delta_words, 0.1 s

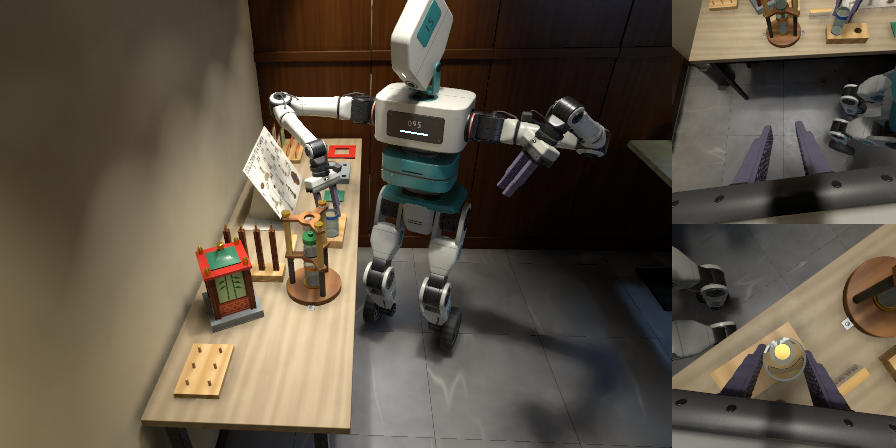R -47 950 1450, 17 97 -19, -74 0 -67, 57. L 469 692 1186, -50 87 -3, -6 0 100, 36. Base. Camera 1060, -2 56 83, 100 3 0

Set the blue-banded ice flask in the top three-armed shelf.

R up 4 tipaway 0 close 13 B500500500
